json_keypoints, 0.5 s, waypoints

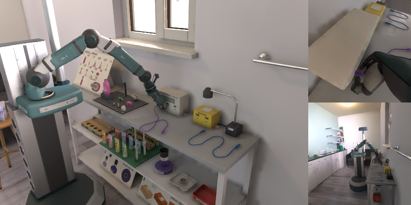R 364 581 28, -43 40 -81, 88 -1 -47, 14, tips 17 26 106, 17 68 107, 6 44 73. Base. Camera 1363 -432 674, -66 64 -40, 71 71 -3
{"arm": {"points": [415.7, 532.6, 125.2, 349.2, 581.3, 36.3, 379.6, 580.9, 20.0], "thumb": [16.9, 26.3, 106.2], "index": [17.5, 67.9, 107.4], "middle": [6.4, 43.5, 73.3]}, "base": [0.0, 0.0, 0.000]}

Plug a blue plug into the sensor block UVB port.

{"arm": {"points": [402.5, 409.5, 208.3, 348.3, 461.7, 113.3, 381.0, 465.5, 103.0], "thumb": [17.0, 26.4, 105.9], "index": [17.4, 68.2, 107.3], "middle": [6.4, 43.7, 73.6]}}
